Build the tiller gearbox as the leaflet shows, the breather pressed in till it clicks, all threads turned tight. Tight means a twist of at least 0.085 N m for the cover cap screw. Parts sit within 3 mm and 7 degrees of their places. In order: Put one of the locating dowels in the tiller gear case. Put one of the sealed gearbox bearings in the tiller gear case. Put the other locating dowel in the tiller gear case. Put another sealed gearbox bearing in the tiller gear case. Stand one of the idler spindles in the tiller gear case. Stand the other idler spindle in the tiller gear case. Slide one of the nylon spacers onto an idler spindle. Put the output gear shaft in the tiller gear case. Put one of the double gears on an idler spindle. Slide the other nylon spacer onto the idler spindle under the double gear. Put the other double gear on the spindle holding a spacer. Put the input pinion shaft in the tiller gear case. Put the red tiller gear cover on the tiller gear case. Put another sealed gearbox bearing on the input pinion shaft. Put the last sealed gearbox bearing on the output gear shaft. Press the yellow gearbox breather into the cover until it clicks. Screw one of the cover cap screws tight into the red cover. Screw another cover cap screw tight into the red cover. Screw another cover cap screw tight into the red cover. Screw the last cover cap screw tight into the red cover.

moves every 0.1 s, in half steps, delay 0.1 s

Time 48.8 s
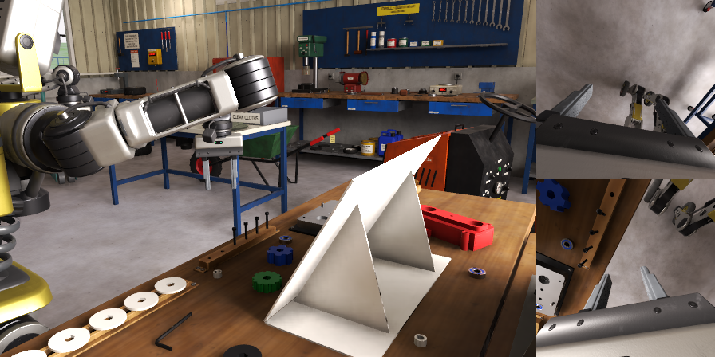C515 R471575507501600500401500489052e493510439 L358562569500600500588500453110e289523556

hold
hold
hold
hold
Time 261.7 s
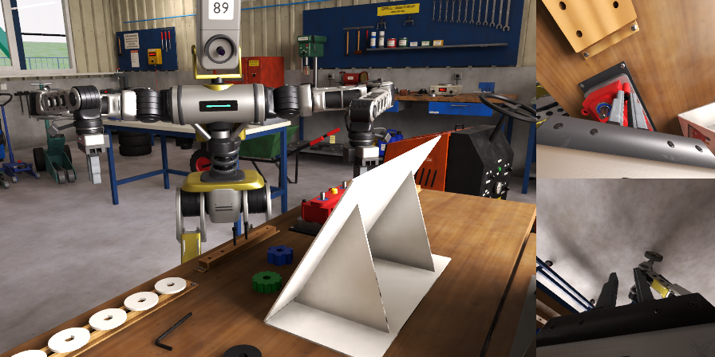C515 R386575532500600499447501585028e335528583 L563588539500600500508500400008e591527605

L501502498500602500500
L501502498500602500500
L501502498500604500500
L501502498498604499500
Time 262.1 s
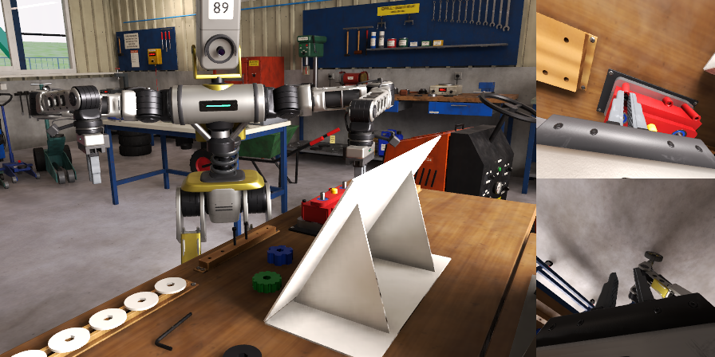C515 R386575532500600499447501585028e335528583 L563588539500600500437500422008e591527605

L501502498498604499500e498496499
L501502498500604500500
L501502498500604500500
L501502498500596500500
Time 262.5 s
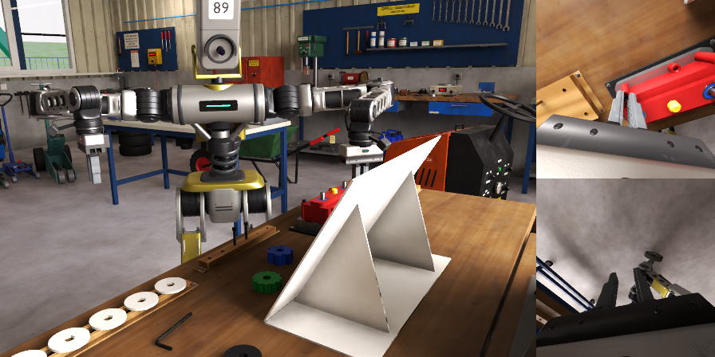C515 R386575532500600499447501585028e335528583 L563588539500600500401500488008e591527605

L501502498500560500500
L501502498500522500500
hold
hold
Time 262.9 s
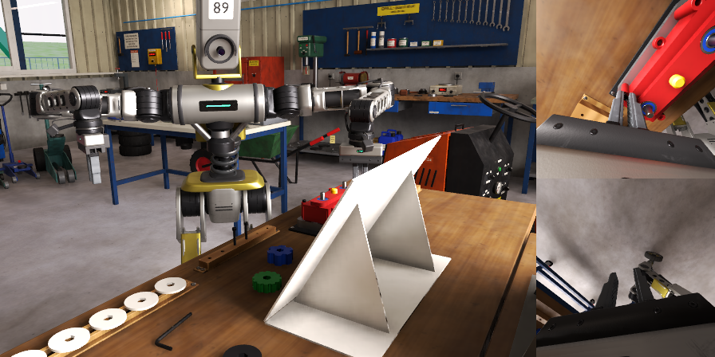C515 R386575532500600499447501585028e335528583 L563588539500600500403500525008e591527605

L501502498500500500510
L501502498500500500507
hold
hold
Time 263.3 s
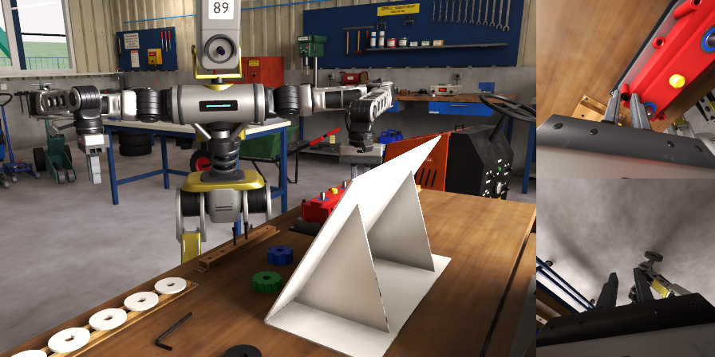C515 R386575531500600500447501585028e335528583 L563588538500600500403500526015e591527604

L500500500500492500500
L500500500500452500500
L500500500500410500500
L500500500500392500500e499496502
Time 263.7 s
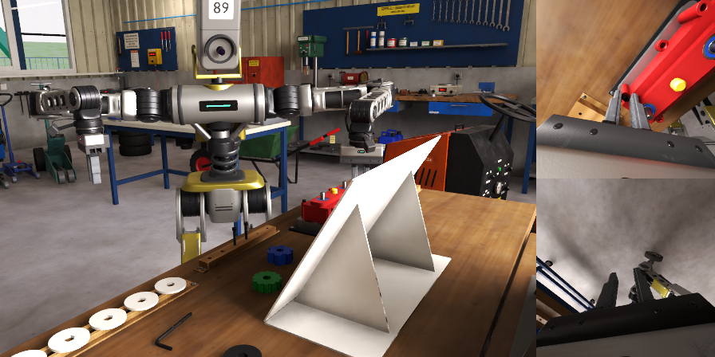C515 R386575531500600499447501585028e335528583 L563588538500600500400500502015e591528605

L500500500500388500500
L498498499500388500500
L499500502500388500500
L500500500500386500500
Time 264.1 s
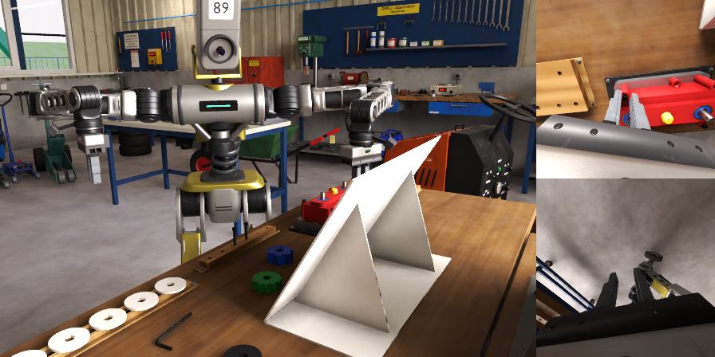C515 R386575532500600500447501585028e335528583 L563588538500600500431500428015e591527605

L500500500500386500500e499494502
L500500500500388500500
L500500500500388500500
L500500500500386500500
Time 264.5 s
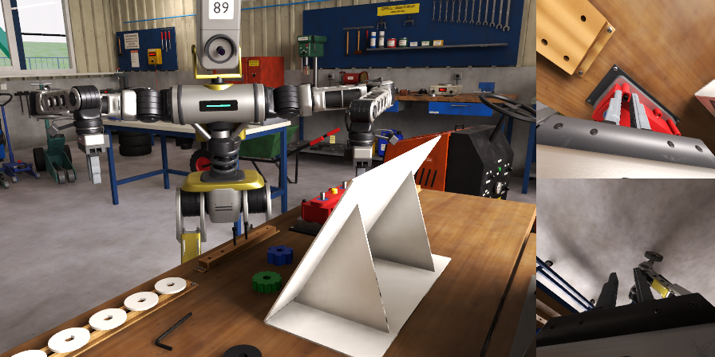C515 R386575532500600499447501585028e335528583 L563588538500600500518500402015e591527605

L500500500500386500500
L500500500500388500500
L500500500500388500500
L500500500500388500500e499494502
